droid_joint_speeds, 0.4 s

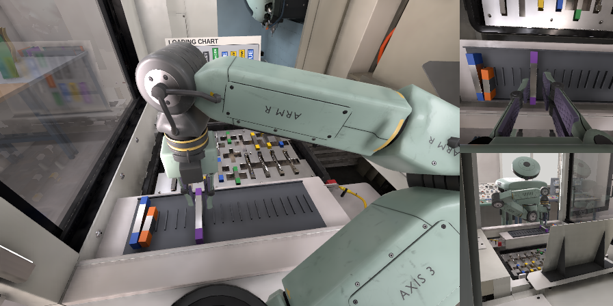R joints 75 114 -50 134 -46 98 69, 477 21 218, 1 -1 -100, 3 -100 1, 24. Torso joints 616. Base. Head -8 41. Camera 239 -11 542, 75 -10 -66, -14 -99 0

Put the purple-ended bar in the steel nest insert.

[-0.02, -0.01, 0.00, 0.07, 0.00, -0.03, 0.11, 0.80, 0.001, 0.000, 0.000, 0.000, 0.00, 0.00]
